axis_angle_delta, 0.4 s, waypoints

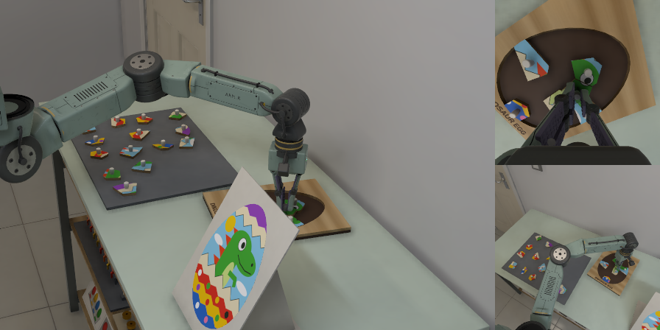R 817 -160 862, 0 0 -100, 83 -56 0, 9. Base. Camera 126 -1505 1766, 35 81 -47, 92 -39 2

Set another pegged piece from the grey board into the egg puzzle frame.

position: 0.0 0.0 -0.5; rotation: -0.12 -0.51 -0.85 0.1; gripper: 2.0
